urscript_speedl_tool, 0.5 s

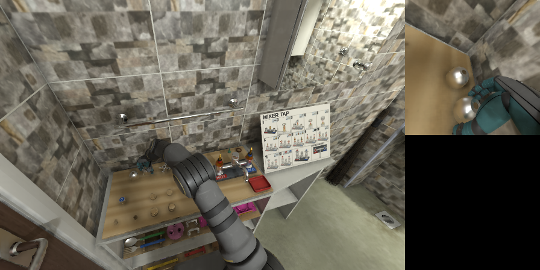R -279 640 513, 0 100 0, -91 0 42, 52, tips 13 7 105, 20 71 106, 5 71 105. Camera 668, 0 63 78, 100 0 0

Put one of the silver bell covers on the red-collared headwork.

speedl(in_tool([0.000, 0.000, 0.000, 0.00, 0.00, 0.00]), a=5)
rq_move(136)
set_thumb([0.000, 0.012, 0.000])
set_index([0.000, -0.016, 0.000])
set_middle([0.000, -0.016, 0.000])
